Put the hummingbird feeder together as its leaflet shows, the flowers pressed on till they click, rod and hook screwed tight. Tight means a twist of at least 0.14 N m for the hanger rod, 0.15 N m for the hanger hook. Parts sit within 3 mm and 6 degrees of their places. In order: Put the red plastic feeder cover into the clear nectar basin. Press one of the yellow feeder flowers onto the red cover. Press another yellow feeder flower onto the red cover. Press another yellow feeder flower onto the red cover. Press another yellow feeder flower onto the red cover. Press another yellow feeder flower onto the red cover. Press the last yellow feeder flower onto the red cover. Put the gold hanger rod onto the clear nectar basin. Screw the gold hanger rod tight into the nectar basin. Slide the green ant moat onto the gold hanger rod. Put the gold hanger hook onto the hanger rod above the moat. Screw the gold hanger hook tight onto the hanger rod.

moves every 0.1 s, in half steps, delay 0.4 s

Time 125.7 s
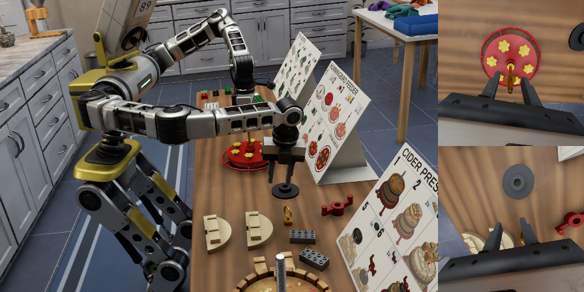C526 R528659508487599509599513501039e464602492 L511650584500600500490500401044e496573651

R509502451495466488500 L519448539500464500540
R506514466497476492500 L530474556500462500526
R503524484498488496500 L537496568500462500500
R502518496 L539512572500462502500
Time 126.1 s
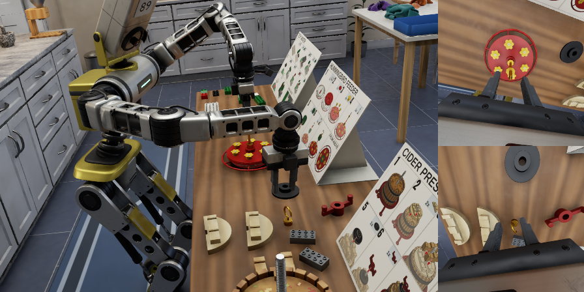C526 R530659498493600504597506524039e461602488 L511640584500600500507500400044e493567652

L537518570500462500500
L535526568502462500500
L534532566502462500500
L536536566500462500500
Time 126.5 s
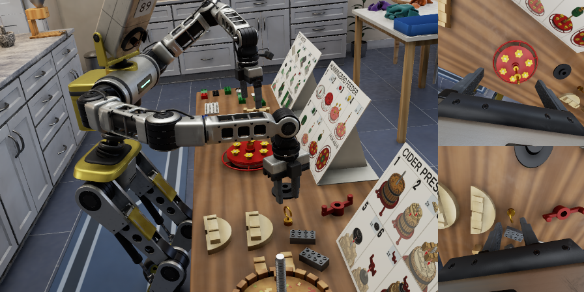C526 R531661489500600500590500544039e459603486 L517631595500600500537500407110e489564661

L534536564500462500500e499532540
L534536564500462500500e501540540
Re500492500 L534536566500462500500e501544540
L534536566502462500500e496536534
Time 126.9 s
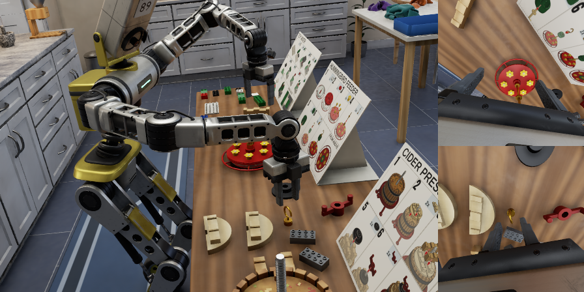C526 R531662489500600500590500544039e459603486 L525636610500600500562500421110e488567670

R500500500 L532536566502462500500e496530528
L534536564500464500500e496534528
L534534566500464498500e496534526
L534536566500462500500
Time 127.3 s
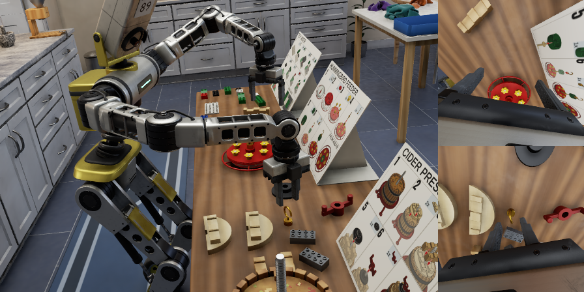C526 R531662489500600500590500544039e459603486 L531643622500600499579500439110e488575679

L536534564500462500500
L542538561502464500500
L548540557502466498500
L555540542500476498500
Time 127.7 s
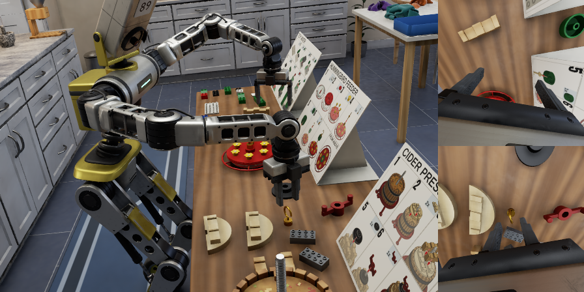C526 R531662489500600500590500544039e459602486 L539652638500600500594500466110e487582685

L560536526500486500500
L561532510500494500500
L556528502
L546522501
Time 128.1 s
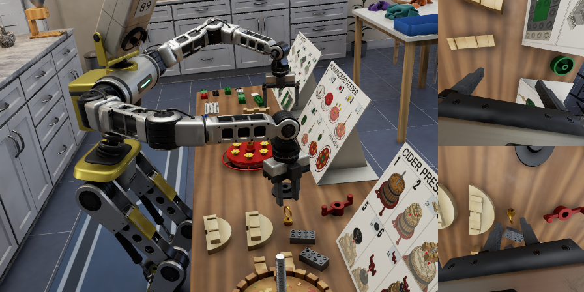C526 R531662489500600500590500544039e459602486 L548660651500600500600500493110e488587686

L534516500
L520508501
L508504499
hold
